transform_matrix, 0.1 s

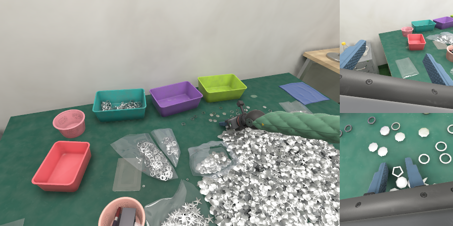R 476 -1127 766, 60 -39 -70, -55 -84 0, 34. L 849 48 1110, 48 -87 -13, -86 -43 -29, 110. Camera 454 -343 1453, 30 -68 -66, -90 -44 4
right matrix: 0.585 -0.549 0.597 0.476 -0.387 -0.836 -0.390 -1.127 0.713 -0.003 -0.702 0.766; gripper: 0.034
left matrix: -0.191 -0.858 0.477 0.849 -0.251 -0.427 -0.869 0.048 0.949 -0.285 -0.134 1.110; gripper: 0.110

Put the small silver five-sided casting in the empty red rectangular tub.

right matrix: 0.602 -0.527 0.600 0.474 -0.370 -0.850 -0.375 -1.127 0.708 0.004 -0.706 0.766
left matrix: -0.192 -0.858 0.477 0.849 -0.251 -0.427 -0.869 0.047 0.949 -0.286 -0.133 1.110
